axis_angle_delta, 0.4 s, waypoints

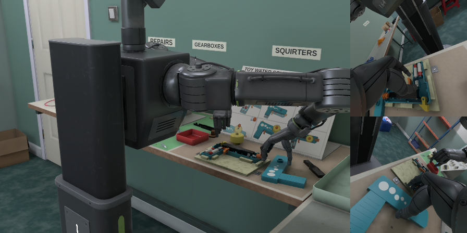R 432 -253 845, 0 0 -100, -21 98 0, 69, tips 12 -2 104, 17 80 105, 4 80 106, -11 80 102, -23 78 91. L 436 -16 883, 0 0 -100, 91 43 0, 13, tips 13 -21 104, 13 -58 105, 6 -36 62, -9 -33 55, -18 -33 50. Base. Camera -602 -738 1323, 71 64 -29, 67 -74 -1

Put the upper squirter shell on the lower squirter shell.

right position: 0.0 -0.1 -2.9; rotation: -0.44 -0.38 -0.81 0.1; thumb: 0.0 -0.1 0.0; index: 0.0 0.0 0.0; middle: 0.0 0.1 -0.1; ring: 0.0 0.0 0.0; little: -0.1 0.3 -0.2
left gripper: 1.3; index: 0.0 0.0 0.0; middle: 0.0 0.0 0.0; ring: 0.0 0.0 0.0; little: 0.0 0.0 0.0
base: 0.0 0.0 0.0
